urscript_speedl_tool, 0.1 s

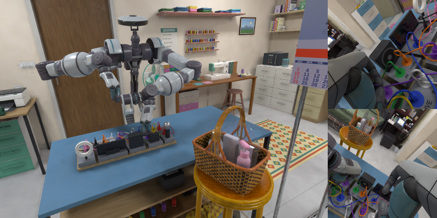R -285 313 983, 0 100 1, 45 1 -90, 9, tips 24 38 133, 26 79 136, 8 55 93. L -115 511 954, 6 100 -2, 7 2 100, 0, tips 24 -49 132, 27 -71 134, 9 -55 79. Base. Camera 576, -2 35 94, 100 4 0

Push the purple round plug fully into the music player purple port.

speedl(in_tool([0.000, 0.000, 0.000, 0.00, 0.00, 0.00]), a=5) # right
rq_move(236) # right
set_thumb([0.000, 0.000, 0.000]) # right
set_index([0.000, 0.000, 0.000]) # right
set_middle([0.000, 0.000, 0.000]) # right
speedl(in_tool([0.000, 0.000, 0.000, 0.00, 0.00, 0.00]), a=5) # left
rq_move(255) # left
set_thumb([0.000, 0.000, 0.000]) # left
set_index([0.000, 0.000, 0.000]) # left
set_middle([0.000, 0.000, 0.000]) # left
set_base([0.000, 0.000, 0.00])
